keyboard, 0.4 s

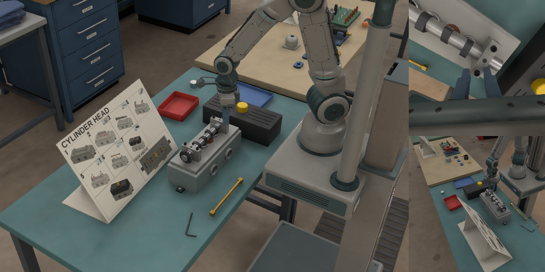R 73 987 1367, 0 100 0, -7 0 100, 22. Camera 1144, 0 61 79, 100 0 0

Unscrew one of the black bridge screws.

> w1 q12 x22
